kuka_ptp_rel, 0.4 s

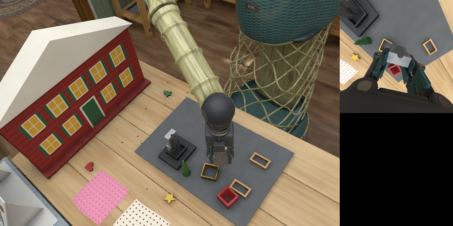R joints 109 -8 61 74 119 67 31, 739 297 149, 1 0 -100, -64 76 -1, 42. Torso joints 650. Base. Camera 1079 629 992, -32 -54 -78, -72 67 -17

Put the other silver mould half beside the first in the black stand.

PTP_REL {A1 0.86, A2 8.74, A3 2.12, A4 10.65, A5 -4.79, A6 0.46, A7 -23.52}
GRIP(32.5)
